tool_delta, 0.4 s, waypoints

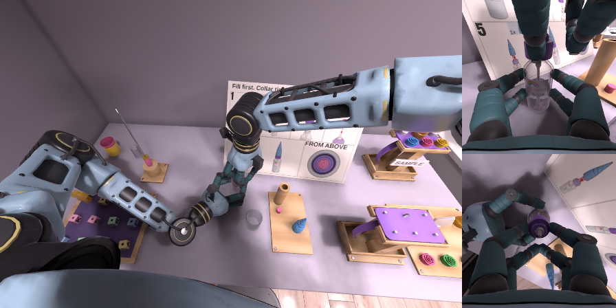R 35 450 275, 1 100 1, 75 -1 66, 25, tips 19 -20 130, 19 21 130, -19 5 126, -19 -5 126. L 22 513 288, 68 15 72, 73 0 -68, 33, tips 18 24 131, 19 -25 131, -19 -26 131, -19 25 130. Base. Head 17 52. Camera 559, 0 79 62, 100 0 0

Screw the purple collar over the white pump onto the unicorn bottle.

R506487501500499595487t500502500i500496499m500499499r500501499 L499499500500499500485t500480493i500531487m500534484r501468485 B500500500
